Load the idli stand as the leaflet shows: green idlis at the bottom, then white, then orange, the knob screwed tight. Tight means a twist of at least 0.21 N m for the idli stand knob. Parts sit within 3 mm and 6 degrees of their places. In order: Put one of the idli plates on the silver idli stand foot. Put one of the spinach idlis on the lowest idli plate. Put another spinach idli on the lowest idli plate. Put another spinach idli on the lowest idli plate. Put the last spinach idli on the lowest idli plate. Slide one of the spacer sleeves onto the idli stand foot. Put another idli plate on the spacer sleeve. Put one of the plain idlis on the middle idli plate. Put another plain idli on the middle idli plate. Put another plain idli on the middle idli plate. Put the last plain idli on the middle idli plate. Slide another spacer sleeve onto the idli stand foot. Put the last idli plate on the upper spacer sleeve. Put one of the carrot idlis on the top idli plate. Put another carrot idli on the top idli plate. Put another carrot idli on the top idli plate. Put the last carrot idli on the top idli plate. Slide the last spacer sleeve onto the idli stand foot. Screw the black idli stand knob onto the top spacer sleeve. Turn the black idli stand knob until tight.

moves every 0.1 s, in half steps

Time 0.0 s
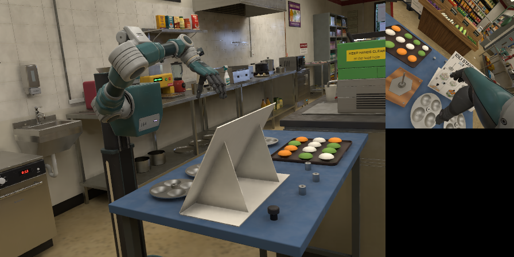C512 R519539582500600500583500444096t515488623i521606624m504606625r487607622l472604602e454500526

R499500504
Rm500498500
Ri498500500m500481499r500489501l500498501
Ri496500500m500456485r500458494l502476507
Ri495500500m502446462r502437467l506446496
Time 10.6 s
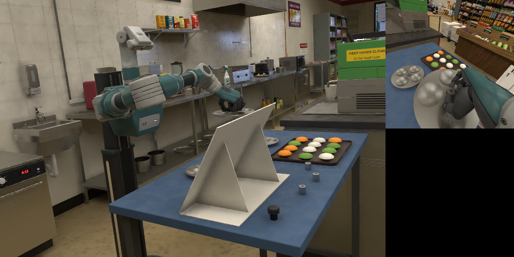C512 R543561608510591539598497481008t518531607i518562609m507545562r490542556l478542551e466525523

R526530522
R507530508
hold
hold
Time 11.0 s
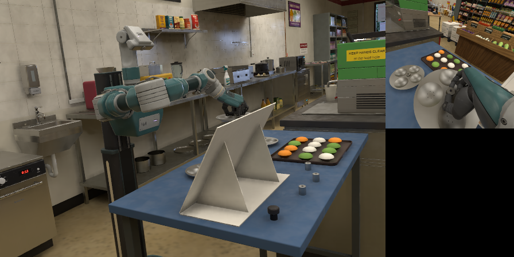C512 R545566609511591540598496481008t518531607i518562609m507545562r490542556l478542551e469528525

hold
hold
R500504503
R499508502
R499510502
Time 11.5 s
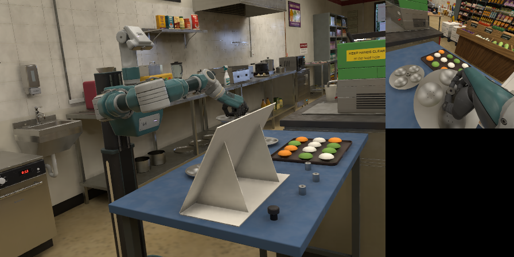C512 R545567609511591540598496481008t518531607i518562609m507545562r490542556l478542551e469529525

R499508502
R500508503
R500506503
R498504503
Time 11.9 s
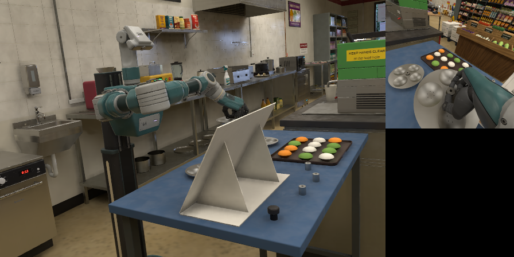C512 R545569609511591540598496481008t518531607i518562609m507545562r490542556l478542551e469530525

R498500503
hold
hold
R500506503
R500512503
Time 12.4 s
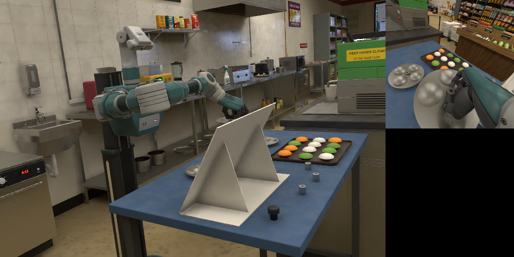C512 R545569609511591540598496481008t518531607i518562609m507545562r490542556l478542551e469530524

R499516502t500508496i502489493r500501499
R498514503
R498508503
hold
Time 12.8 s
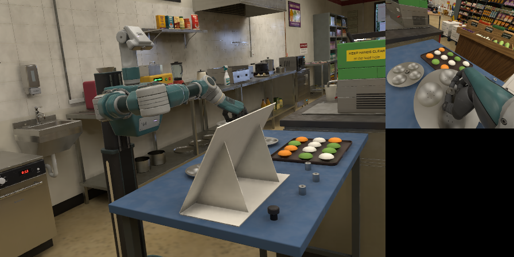C512 R545573609511591540598497481008t518531607i518562608m507545562r490543556l478542551e469532524

hold
R500518503
R500540503
R500552503
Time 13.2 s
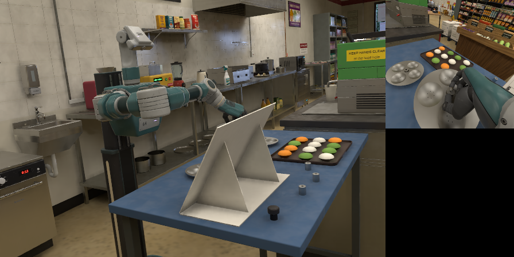C512 R545577609511591540598496481008t518531607i518562608m507545562r490543556l478542551e470535524

R499554502
R498556503
R499556504
R500556503
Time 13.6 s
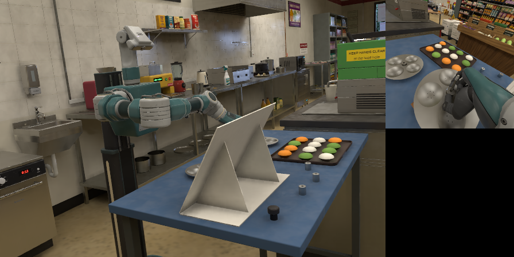C512 R545589609511591540598496481008t518531607i518562608m507545562r490543556l478542551e470543524

R499554502
R498548503
R498540503
R499530502
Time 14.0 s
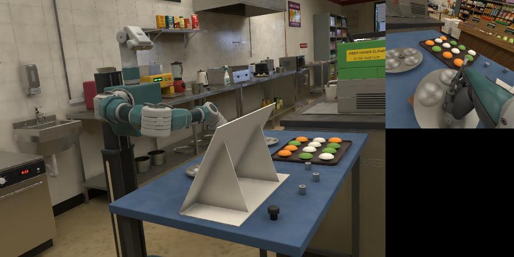C512 R545600609511591540598496481008t518531607i518562608m507545562r490543556l478542551e470550524

R500520503
R500510503
hold
hold
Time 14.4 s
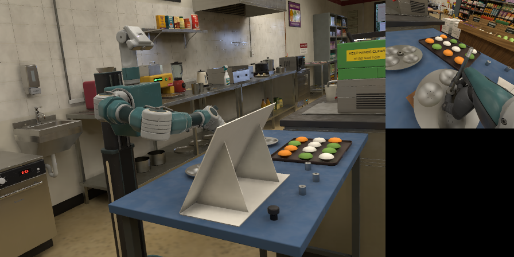C512 R545603609511591540598496481008t518531607i518562608m507545562r490543556l478542551e470552525

Rt500504498i501494497
Rt500500501i500499500
R499498502t500499500i500501500
R499492502t500498500i500502500
R499478502t500497500i500502499e503476500
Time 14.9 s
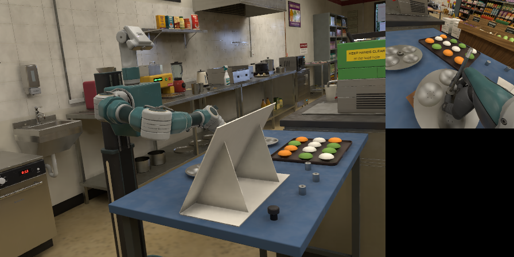C512 R545602609511591540598497481010t518530607i518563609m507545562r490543556l478542551e470551525

R496462499t500496501i500503500e498464493
R477454475t499495500i499506500m500499504r500500503l500499501e474466478
R454454452t499497499m500499506r500499504l501498505
R430462464m500500507r500498507l500499504
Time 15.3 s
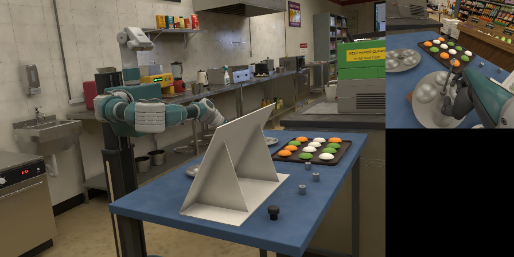C512 R540593603511591540598496481017t518524607i517569608m507544566r490542558l478540553e464544519

R415474495i500501499m500500506l500499503
R422480539i500500499m500500505r500501503l500500502
R435486568m500500504r500500502
R457508566r500500502l500500502
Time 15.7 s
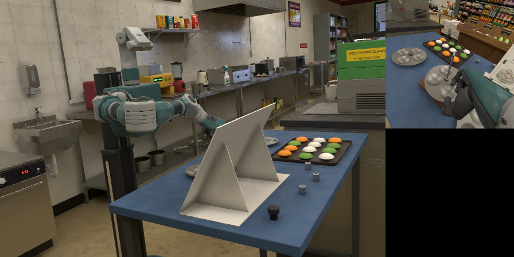C512 R524588608512591540598496481018t517524606i517570607m507544573r490542564l478540557e461542517

R476526542r500499502
R488522519l500500502
Rr500499501
Rl501500501
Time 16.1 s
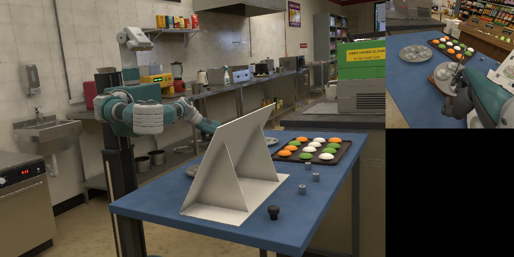C512 R520592613511591540598496481018t517524606i517570607m507544574r490540566l478540559e465546520

hold
hold
B499497502
B497493505
B494488509
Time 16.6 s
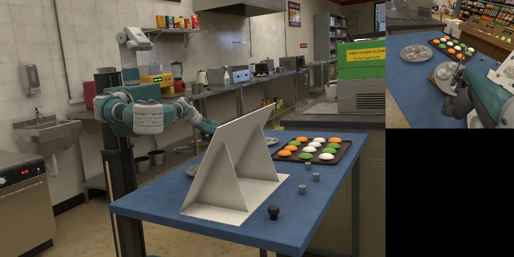C512 R520592614511591540598497482018t517524606i517570607m507544574r490540566l479540559e464546519

B492483512
B490477516
B488473519
B486468522
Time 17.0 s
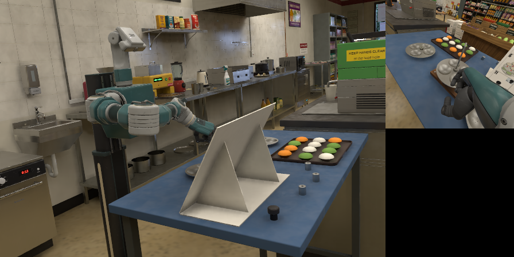C512 R513592613509591540599496485018t517524606i517570607m507544574r490540566l479540559e461546516

B485464525
B483460528
B481457531
B480453533
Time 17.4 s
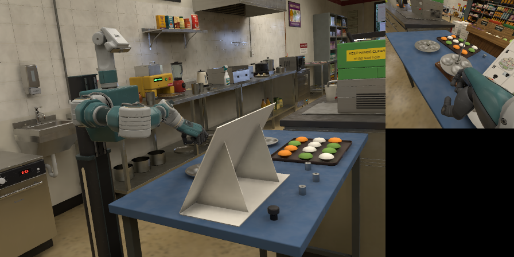C512 R497592610505591541600496495018t517524606i517570607m507544574r490540566l479540559e455546509

B479450536
B478447537
B477444539
B476442540
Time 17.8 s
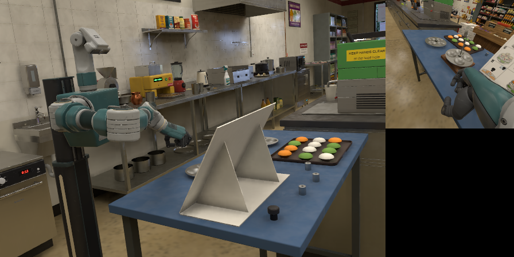C512 R479592604501591541600496506018t517524606i517570607m507544574r490540566l479540559e448546499

B475441542
B475440543
B475439543
B475438543
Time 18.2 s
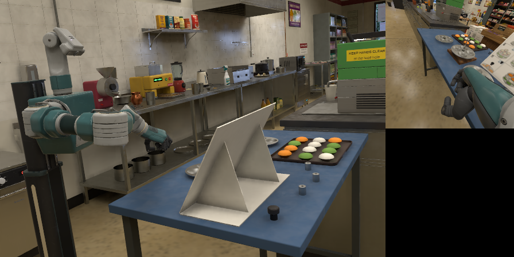C512 R458592595496591541598496519018t517524606i517570607m507544574r490540566l479540559e441546487

B474438543
B474439543
B475440542
B476442542
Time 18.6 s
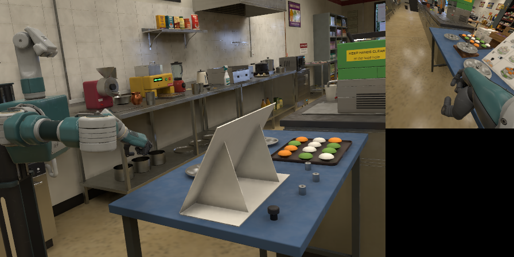C512 R441592584491591540595496530018t517524606i517570607m507544574r490540566l479540559e436546474

B477443540
B477445539
B478448537
B479451535
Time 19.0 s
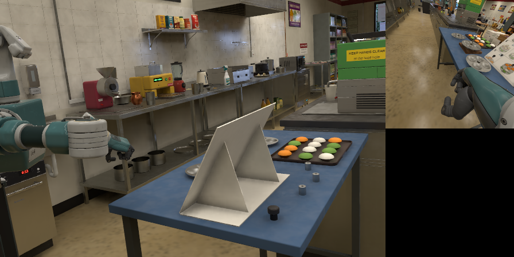C512 R423592570485591539591496542018t517524606i517570607m507544574r490540566l479540559e433546461

B481454532
B482458530
B483462527
B485466524
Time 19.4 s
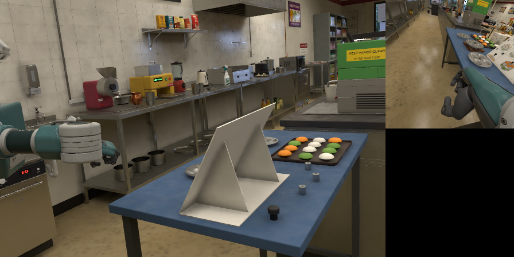C512 R412592559482591537586496551018t517524606i517570607m507544574r490540566l479540559e432546452

R498500503498500499500 B487470521
B489475518
B491479515
B493484511
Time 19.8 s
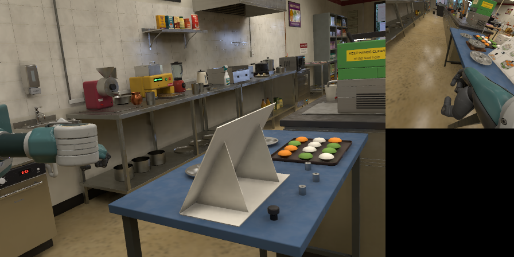C512 R406592551480591536583496555018t517524606i517570607m507544574r490540566l479540559e431545446

B495489507
B497495504
hold
B500498502
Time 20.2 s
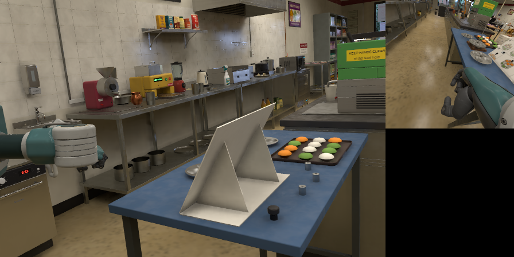C512 R404592549480591535582496557018t517524606i517570607m507544574r490540566l479540559e431545445

B500495503
B500492505
R497498498 B500490506
B500487508
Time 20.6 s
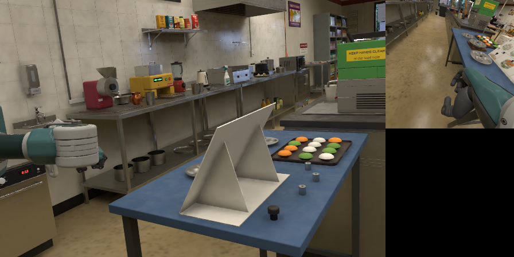C512 R404592548479591535582496557018t517524606i517570607m507544574r490540566l479540559e433545443

B501484510
B501482512
B500480514
B500478515
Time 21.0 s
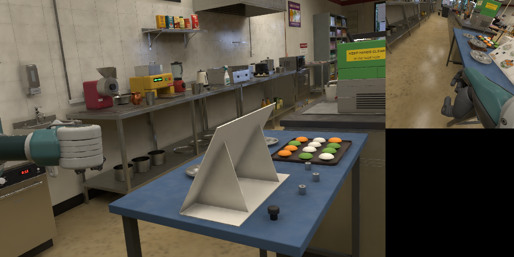C512 R404592543478591534580496561018t517524606i517570607m507544574r490540566l479540559e436545439

B501475516
B501473518
B501470520
B501468521
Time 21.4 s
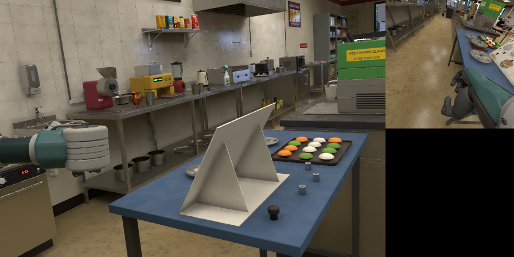C512 R403592536476591533576496565018t517524606i517570607m507544574r490540566l479540559e442545434

B501466522
B501464524
B501462525
B501460526
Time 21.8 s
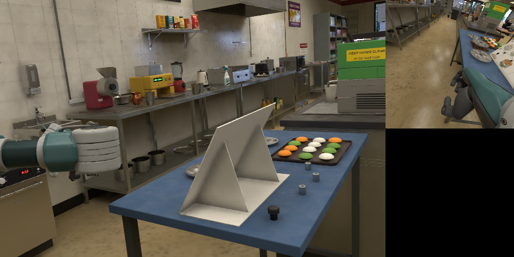C512 R404592526474591531571496570018t517524606i517570607m507544574r490540566l479540559e449545427

B501458528
B502456530
B502454531
B502452531
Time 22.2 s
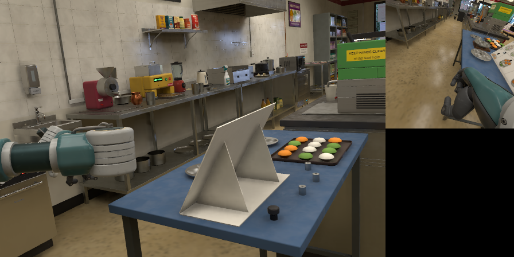C512 R405592514471591529565496576018t517524606i517570607m507544574r490540566l479540559e459545420

B502451532
B502449533
B502448535
B502446536
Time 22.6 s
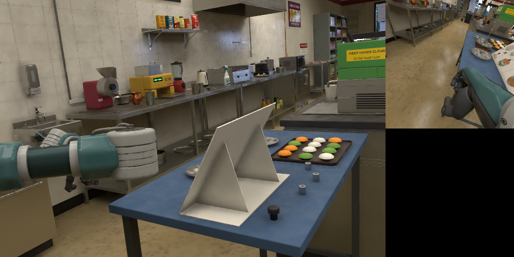C512 R408592501469591526557496582018t517524606i517570607m507544574r490540566l479540559e472545413

B503445537
B503444537
B503443538
B502442539
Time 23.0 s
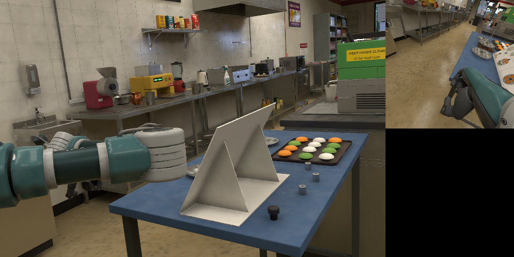C512 R414592487466591522547496588018t517524606i517570607m507544574r490540566l479540559e486545406

B502440539
B503439539
B503439540
B503439541
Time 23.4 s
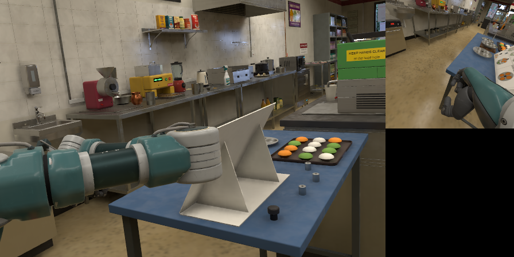C512 R421592472463591518536496593018t517524606i517570607m507544574r490540566l479540559e503545401

B503438541
B503437542
B503437542
B503437542
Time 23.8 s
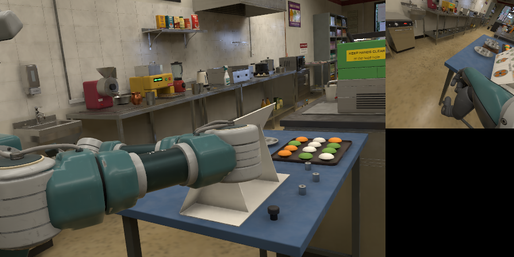C512 R430592458461591513524496597018t517524606i517570607m507544574r490540566l479540559e520545398

B503437542
B503437542
B503437542
B503437541
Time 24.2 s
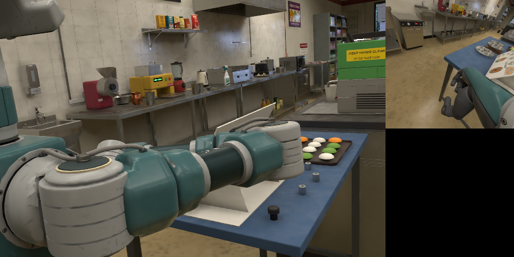C512 R441592445460591508511496599018t517524606i517570607m507544574r490540566l479540559e538545397

B503437541
B503438541
B503438541
B503439541
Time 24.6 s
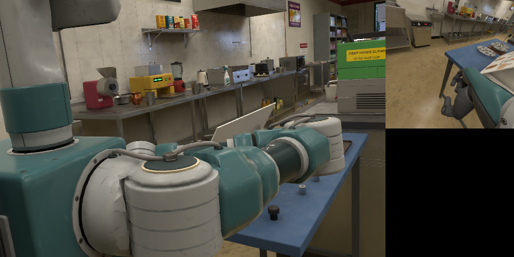C512 R452592435459591504500496600018t517524606i517570607m507544574r490540566l479540559e556545398

B503440540
B503441539
B503441539
B503442539
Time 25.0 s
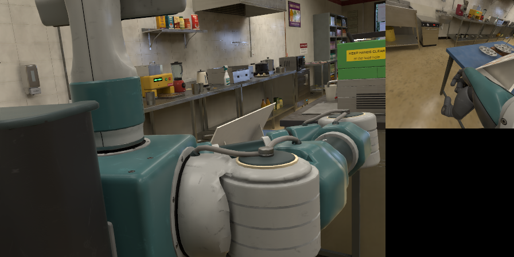C512 R466592424459591498487496599018t517524606i517570607m507544574r490540566l479540559e573545401

B502443538
B502444536
B502446536
B503447535
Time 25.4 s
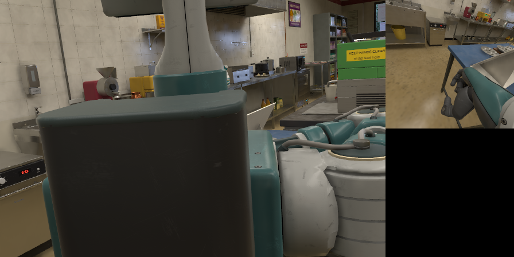C512 R480592417460591493476496597018t517524606i517570607m507544574r490540566l479540559e588545406

B502449534
B502450533
B502452532
B502454531
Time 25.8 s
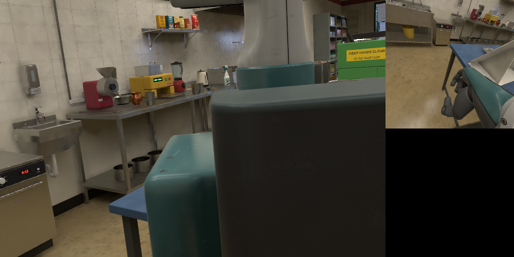C512 R491592413461591490467496594018t517524606i517570607m507544574r490540566l479540559e601545412

B502455529
B501457528
B501459527
B501461526
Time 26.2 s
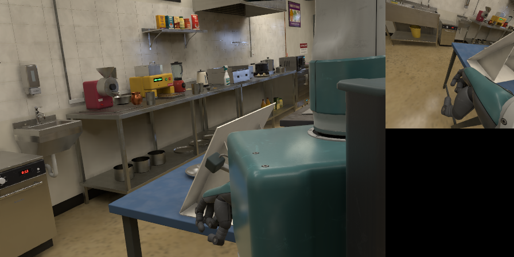C512 R504592409462591486458496591018t517524606i517570607m507544574r490540566l479540559e612545418

B502463525
B501465523
B501468521
B501470520
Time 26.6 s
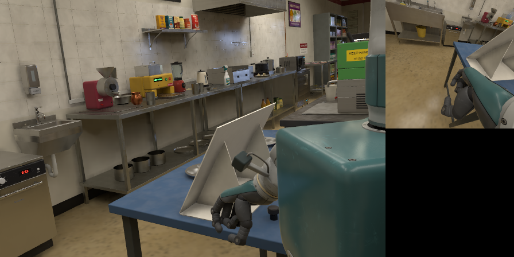C512 R513592407463591483452496587018t517524606i517570607m507544574r490540566l479540559e620545424

B501472519
B500474517
B500477515
B501479514
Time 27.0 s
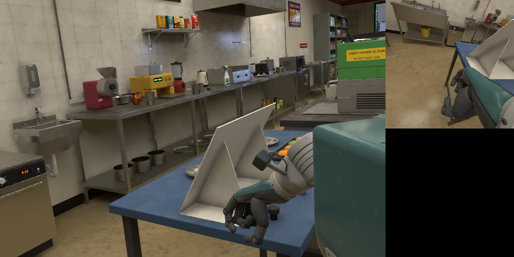C512 R520592405464591481447496585018t517524606i517570607m507544574r490540566l479540559e626545428

B501481513
B500484511
B500487509
B500489507
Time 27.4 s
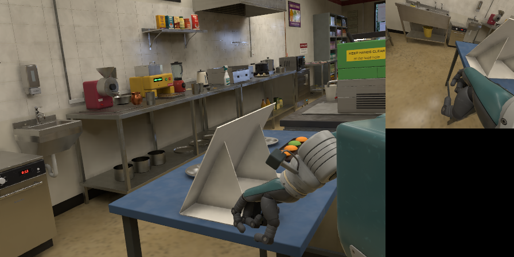C512 R524592405464591480444496583018t517524606i517570607m507544574r490540566l479540559e629545432

B500491505
B500494504
hold
B501498502
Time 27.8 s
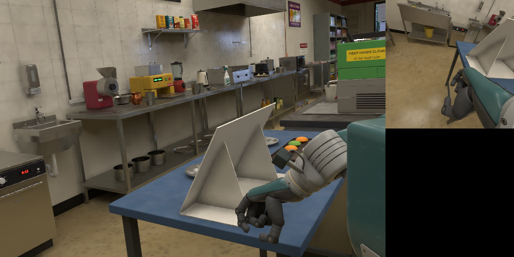C512 R526592405465591480443496582018t517524606i517570607m507544574r490540566l479540559e631545433

B502496503
B504491508
B507485512
B510478517
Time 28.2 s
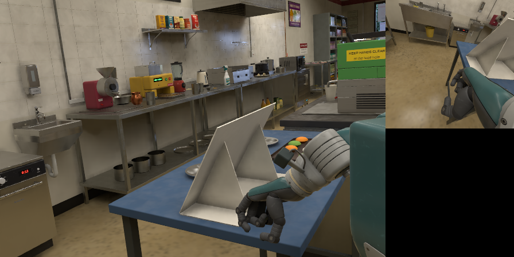C512 R527592406465591479441496581018t517524606i517570607m507544574r490540566l479540559e632545436

B513473521
B515469525
B517465529
B519460533
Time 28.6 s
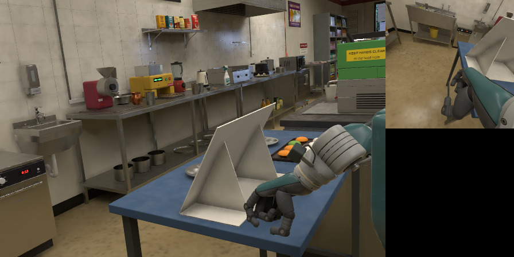C512 R533592411467591476436496576018t517524606i517570607m507544574r490540566l479540559e635545448

B521456536
B523453539
B525450542
B527447544
